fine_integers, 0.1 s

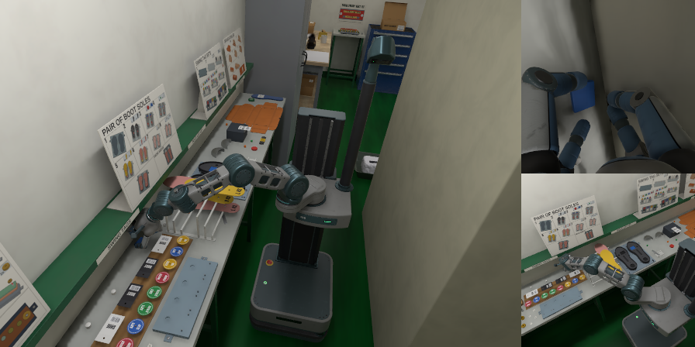R 453 -659 902, -10 -60 -80, -79 -44 43, 42, tips 0 -49 157, 12 0 159, 0 11 158, -51 0 158. Base. Camera 1287 -46 1855, -82 -13 -56, -19 98 5
45320,-65875,90227,22323,-11518,2611,4174,0,-4933,15720,1174,0,15855,0,1140,15831,-5142,0,15751,0,0,0

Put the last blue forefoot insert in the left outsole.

45353,-66081,89712,22325,-11503,2613,3971,0,-4868,15721,977,0,15775,0,952,15752,-5179,0,15755,6,0,-1
